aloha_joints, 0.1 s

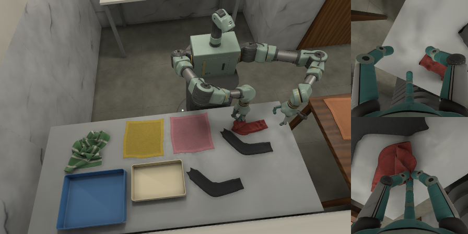R joints 109 -9 -107 103 -108 82 78, 376 129 855, 15 0 -99, -98 -15 -15, 2, tips 0 -8 147, 8 6 148, -8 5 148. L joints 106 69 -103 114 -119 109 -13, 415 379 887, -1 0 -100, 93 -38 -1, 77, tips 0 47 147, 40 -23 146, -40 -23 147. Torso joints 263. Base. Camera 955 -269 2029, -48 0 -88, 9 99 -5
[1.855, 1.210, -1.801, 1.996, -2.082, 1.907, -0.225, 0.54, 0.000, 0.047, 0.147, 0.040, -0.023, 0.146, -0.040, -0.023, 0.147, 1.895, -0.161, -1.876, 1.797, -1.888, 1.431, 1.355, 0.01, 0.000, -0.008, 0.147, 0.008, 0.006, 0.148, -0.008, 0.005, 0.148, 0.263, 0.000, 0.000, 0.000]

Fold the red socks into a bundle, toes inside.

[1.855, 1.210, -1.802, 1.995, -2.082, 1.907, -0.225, 0.55, 0.000, 0.047, 0.147, 0.041, -0.023, 0.147, -0.041, -0.024, 0.147, 1.912, -0.097, -1.860, 1.817, -1.816, 1.431, 1.157, 0.27, 0.000, 0.020, 0.128, -0.027, -0.016, 0.117, 0.025, -0.015, 0.117, 0.263, 0.000, 0.000, 0.000]
